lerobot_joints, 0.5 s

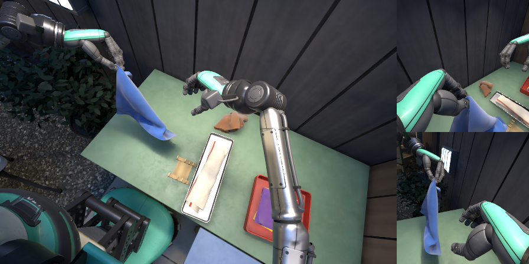R joints 113 65 -98 95 136 -58 -18, 500 -176 1149, -18 42 -89, 69 70 19, 47, tips 15 15 125, 22 77 126, 4 78 126, -13 79 122, -28 79 110. L joints 66 51 -42 114 80 -61 45, 499 60 1159, -3 -59 -80, -93 31 -20, 0, tips 14 -41 124, 21 -50 125, 4 -47 126, -13 -47 122, -28 -49 109. Torso joints 286. Base. Camera 238 -305 1560, 41 15 -90, 45 -89 5
{"right_j1.pos": 112.7, "right_j2.pos": 65.3, "right_j3.pos": -98.1, "right_j4.pos": 94.8, "right_j5.pos": 136.2, "right_j6.pos": -58.4, "right_j7.pos": -18.2, "right_grip.pos": 49, "right_thumb_x.pos": 15.3, "right_thumb_y.pos": 14.9, "right_thumb_z.pos": 124.8, "right_index_x.pos": 21.6, "right_index_y.pos": 77.2, "right_index_z.pos": 126.1, "right_middle_x.pos": 3.8, "right_middle_y.pos": 77.5, "right_middle_z.pos": 125.9, "right_ring_x.pos": -13.4, "right_ring_y.pos": 79.1, "right_ring_z.pos": 122.4, "right_little_x.pos": -28.2, "right_little_y.pos": 79.4, "right_little_z.pos": 109.6, "left_j1.pos": 66.2, "left_j2.pos": 51.1, "left_j3.pos": -42.5, "left_j4.pos": 114.5, "left_j5.pos": 79.5, "left_j6.pos": -60.7, "left_j7.pos": 44.6, "left_grip.pos": 0, "left_thumb_x.pos": 14.1, "left_thumb_y.pos": -41.1, "left_thumb_z.pos": 124.3, "left_index_x.pos": 21.0, "left_index_y.pos": -49.5, "left_index_z.pos": 125.4, "left_middle_x.pos": 3.7, "left_middle_y.pos": -47.1, "left_middle_z.pos": 125.6, "left_ring_x.pos": -12.8, "left_ring_y.pos": -47.3, "left_ring_z.pos": 121.8, "left_little_x.pos": -27.8, "left_little_y.pos": -48.8, "left_little_z.pos": 109.3, "t1.pos": 286.2, "forward.pos": 0.0, "left.pos": 0.0, "turn_left.pos": 0.0}

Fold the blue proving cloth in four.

{"right_j1.pos": 112.8, "right_j2.pos": 65.6, "right_j3.pos": -97.8, "right_j4.pos": 94.5, "right_j5.pos": 136.4, "right_j6.pos": -59.1, "right_j7.pos": -18.4, "right_grip.pos": 54, "right_thumb_x.pos": 15.4, "right_thumb_y.pos": 12.8, "right_thumb_z.pos": 124.7, "right_index_x.pos": 21.1, "right_index_y.pos": 80.3, "right_index_z.pos": 125.5, "right_middle_x.pos": 3.7, "right_middle_y.pos": 79.8, "right_middle_z.pos": 125.4, "right_ring_x.pos": -12.3, "right_ring_y.pos": 80.5, "right_ring_z.pos": 121.5, "right_little_x.pos": -27.4, "right_little_y.pos": 83.2, "right_little_z.pos": 108.7, "left_j1.pos": 66.9, "left_j2.pos": 50.9, "left_j3.pos": -42.2, "left_j4.pos": 114.3, "left_j5.pos": 79.9, "left_j6.pos": -61.5, "left_j7.pos": 44.9, "left_grip.pos": 0, "left_thumb_x.pos": 17.6, "left_thumb_y.pos": -63.1, "left_thumb_z.pos": 115.1, "left_index_x.pos": 20.1, "left_index_y.pos": -37.7, "left_index_z.pos": 120.8, "left_middle_x.pos": 4.7, "left_middle_y.pos": -40.8, "left_middle_z.pos": 122.5, "left_ring_x.pos": -12.8, "left_ring_y.pos": -48.0, "left_ring_z.pos": 121.8, "left_little_x.pos": -27.8, "left_little_y.pos": -49.0, "left_little_z.pos": 109.3, "t1.pos": 286.1, "forward.pos": 0.1, "left.pos": -0.1, "turn_left.pos": 0.0}
